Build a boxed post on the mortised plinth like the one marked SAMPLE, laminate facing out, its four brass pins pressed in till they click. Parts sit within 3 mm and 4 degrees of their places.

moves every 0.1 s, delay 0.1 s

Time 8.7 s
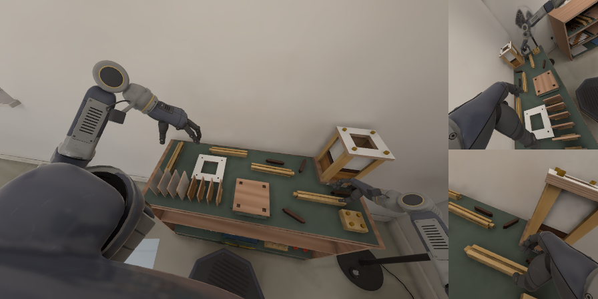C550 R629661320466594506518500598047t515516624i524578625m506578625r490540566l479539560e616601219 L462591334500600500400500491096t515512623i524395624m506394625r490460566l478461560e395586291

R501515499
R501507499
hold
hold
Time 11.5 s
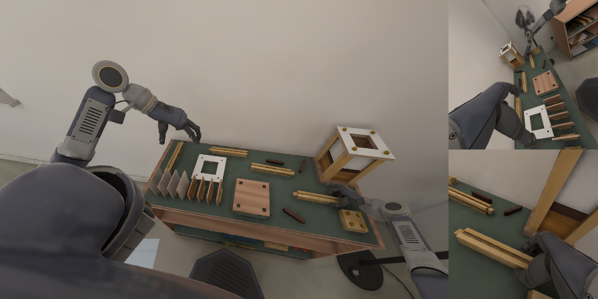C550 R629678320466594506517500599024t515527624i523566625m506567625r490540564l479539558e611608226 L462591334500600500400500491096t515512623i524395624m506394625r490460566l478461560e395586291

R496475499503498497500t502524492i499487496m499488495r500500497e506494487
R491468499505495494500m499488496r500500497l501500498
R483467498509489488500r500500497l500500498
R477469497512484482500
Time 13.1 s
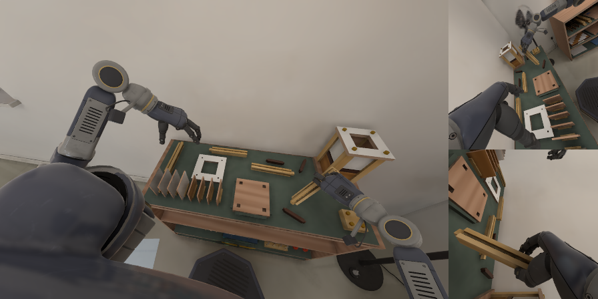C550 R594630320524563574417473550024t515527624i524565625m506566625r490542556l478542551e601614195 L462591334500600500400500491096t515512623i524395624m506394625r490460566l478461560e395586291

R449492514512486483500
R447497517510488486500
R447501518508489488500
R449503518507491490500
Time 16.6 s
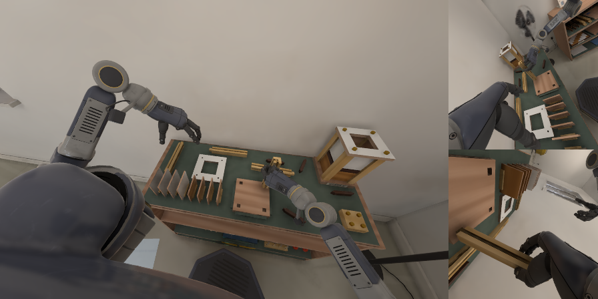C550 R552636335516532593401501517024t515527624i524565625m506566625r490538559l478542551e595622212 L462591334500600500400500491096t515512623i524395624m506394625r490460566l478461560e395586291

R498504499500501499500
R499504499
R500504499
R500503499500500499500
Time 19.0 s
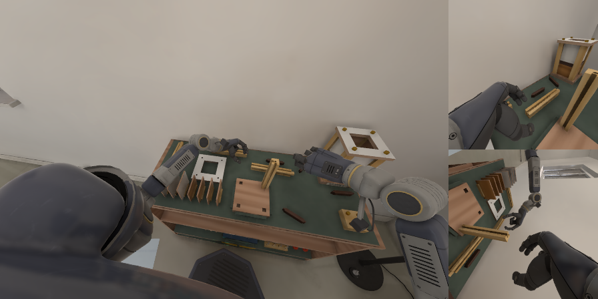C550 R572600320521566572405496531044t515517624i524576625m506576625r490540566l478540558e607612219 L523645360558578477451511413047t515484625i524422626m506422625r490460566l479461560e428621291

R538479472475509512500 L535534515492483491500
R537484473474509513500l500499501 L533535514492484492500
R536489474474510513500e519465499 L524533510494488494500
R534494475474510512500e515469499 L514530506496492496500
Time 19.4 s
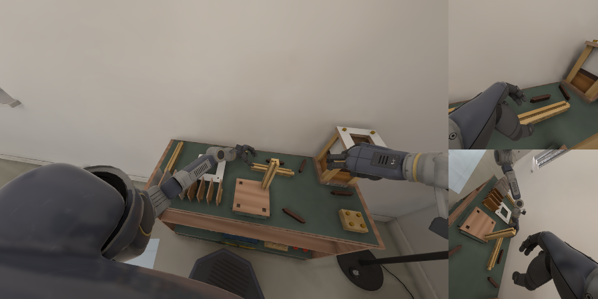C550 R589592307514591539411494546044t515517624i524576625m506576625r490540566l479539559e619596220 L539661366572567482474503404047t515485625i524422626m506422625r490460566l479461560e439624293

R529496477476509511500e511475500 L506523504498495498500
R524496481480507510500e508480501 L502515502
R517498487486505506500 L499507500
R510499492491503503500
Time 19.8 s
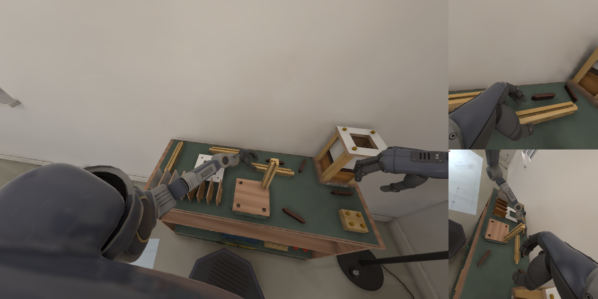C550 R601591297502600506419498558044t515517624i524576625m506576625r490540566l479539559e624584219 L542670368575564484479500402047t515485625i524422626m506422625r490460566l479461560e444625294

R504499496
R500499498499501501500 L499498500
hold
hold
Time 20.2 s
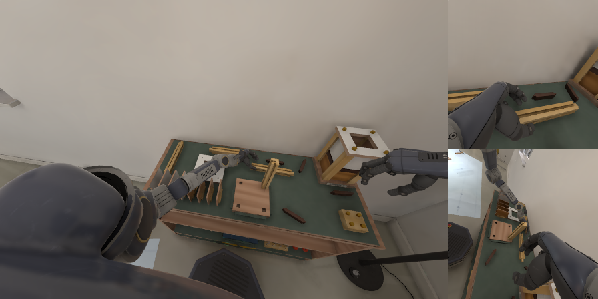C550 R603591295500600500420500560044t515517624i524576625m506576625r490540566l479539559e625582219 L542670368575564485479501402047t515485625i524422626m506422625r490460566l479461560e444625294

hold
hold
R498500500
hold
R498500500
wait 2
L502504498t500494500i500505500m500504500
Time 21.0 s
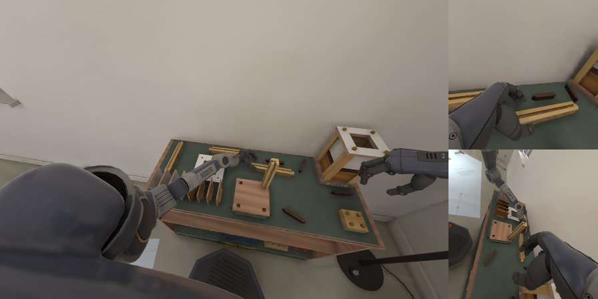C550 R603591295500600500420500560044t515517624i524576625m506576625r490540566l479539559e625583219 L542670368575564485479501402047t515485625i524422626m506422625r490460566l479461560e444625294

L506510497m500505500
L505514498t500494500i500506500m500505500
L501515499t500495500i500506500m500505500
L499513500t500495500i500506500m500505500
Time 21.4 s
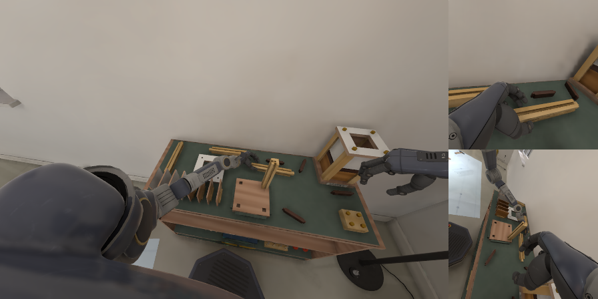C550 R603591295500600500420500560044t515517624i524576625m506576625r490540566l479539559e625583219 L544674367575564484479501402037t515479625i524427626m506427625r490460566l479461560e446625295

L498510499500499500500t500495500i500506500m500505500
L499505499t500495500i500506500m500505500
L499501499t500495500i500501500m500505500
Lt500499500m500505500
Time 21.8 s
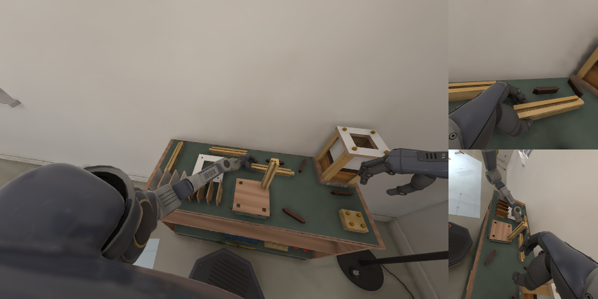C550 R603591295500600500420500560044t515517624i524576625m506576625r490540566l479539559e625583219 L544678367575564485480501402027t515475625i524433626m506432625r490460566l479461560e448625295

Lt500494499i499505499m500502499
Lt501484495i498511497m500506497r500500498l500500498
Lt502474491i498514496m500510495r500500497l501500497
Lt503472490i498514496m500512495
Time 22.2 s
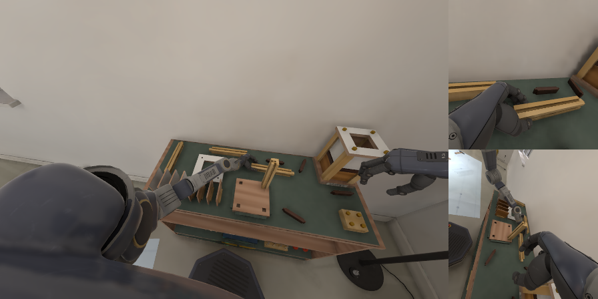C550 R603591295500600500420500560044t515517624i524576625m506576625r490540566l479539559e625583219 L544679367575564485480501402024t515473625i524434626m506434625r490460565l479461559e448625295

L499498499t502477492i499513496m500510496r500500497l501499497
L499492499t502482495i499511497m499508497r500500497e496497504
L499485500l500500498e493496505
L499474501501501499500r500500497l500500498e492496504
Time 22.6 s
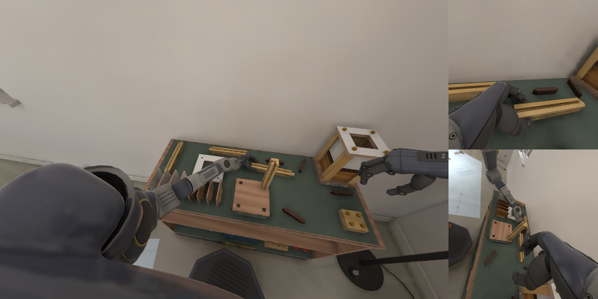C550 R603591295500600500420500560044t515517624i524576625m506576625r490540566l479539559e625583219 L544677367575565485480501402023t515473624i524434626m506434625r490460561l479460555e447625295

L499464501502503499500l500500498
L498454505504506499500t502480494r500499497l500499498
L497447508507508498500t503477493i498512497m500509497l500499498
L497443509508509498500t503475492i498513496m500510496r500499498l500499498e488487517
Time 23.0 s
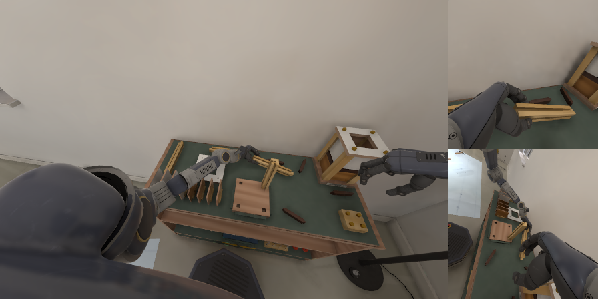C550 R603591295500600500420500560044t515517624i524576625m506576625r490540566l479539559e625583219 L543660369575565484474506404023t514473624i524435626m506434625r490460558l479460553e443623297

L497442509508510498500t504474491i498514496m500511496r500499498e489483520
L498443506509511498500l500499499e491483519
L498443502511512497500r499499499e493484518
L500443493513515496500e495487514
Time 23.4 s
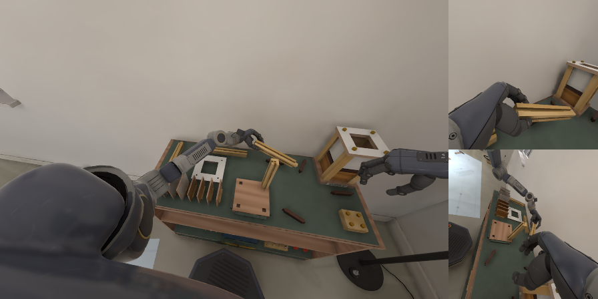C550 R603591295500600500420500560044t515517624i524576625m506576625r490540566l479539559e625583219 L542635373573565481459520411023t514472624i525435626m506434625r490459556l478459551e438616304

L503445483516519496500e497489511
L505452472518521496500e499493507
L506460464519522496500e501497504
L507468457520523495500e503500501
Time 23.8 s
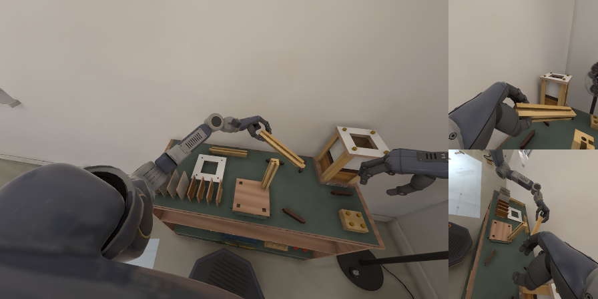C550 R603591295500600500420500560044t515517624i524576625m506576625r490540566l479539559e625583219 L544612363570567477438542434023t515472624i525435626m506434625r490458556l478458551e436611309

L509474452520523495500
L510479450520523496500
L510481449520524496500
L509482448520524496500e509497507
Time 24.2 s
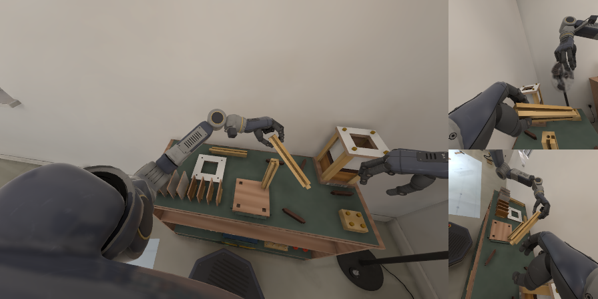C550 R603591295500600500420500560044t515517624i524576625m506576625r490540566l479539559e625583219 L548602343565571475424561476023t515472624i525435626m506434625r490458556l478458551e437612309

L509482448519523495500e509494510
L508484451519523495500
L507486455520523496500
L504491461520523496500t505475491i497515495r500499499
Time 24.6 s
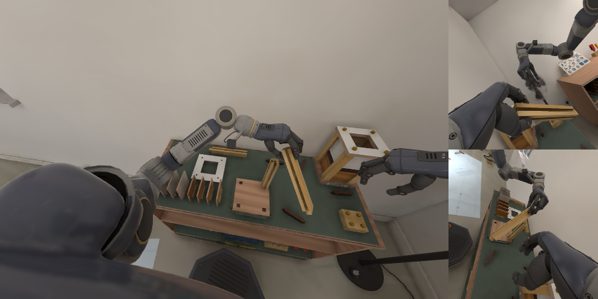C550 R603591295500600500420500560044t515517624i524576625m506576625r490540566l479539559e625583219 L553594321561575475428566523023t515472624i525435626m506434625r490458556l478458551e441610313

L502497466519523496500
L499502473519523496500e515488512
L497507479520523496500e513487511
L494513486520523496500e512489509
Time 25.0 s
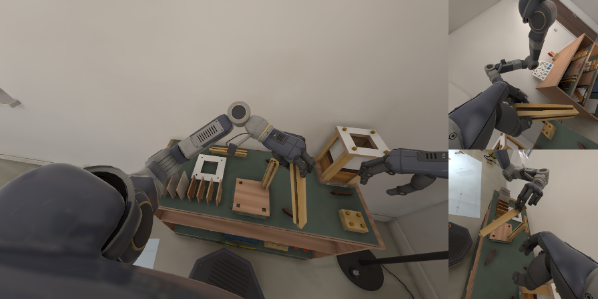C550 R603591295500600500420500560044t515517624i524576625m506576625r490540566l479539559e625583219 L554594307557580479448555565023t516472624i524435626m506434625r490457556l478458551e448605319

L492518492520523496500e511491508
L489523497520523496500e509492506
L488527501520523496500e507493505
L487528503520523496500e505493505
